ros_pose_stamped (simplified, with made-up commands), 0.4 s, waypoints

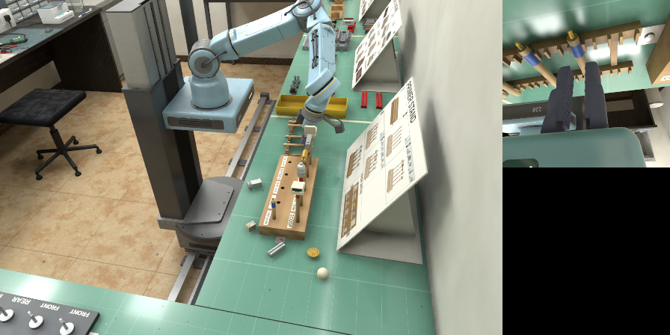R 460 -257 44, -26 -1 -97, 4 -100 0, 14. Base. Camera 584 -1288 743, -23 76 -61, 97 23 -7
pose: {position: {x: 0.4597, y: -0.2570, z: 0.0436}, orientation: {x: 0.991, y: 0.022, z: -0.131, w: 0.003}}
gripper: {position: 0.0135}
base: {forward: 0.0000, left: 0.0000, turn_left: 0.000}

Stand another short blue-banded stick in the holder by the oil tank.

pose: {position: {x: 0.4500, y: -0.2572, z: 0.0232}, orientation: {x: 0.991, y: 0.021, z: -0.130, w: 0.004}}
base: {forward: 0.0001, left: -0.0004, turn_left: 0.000}
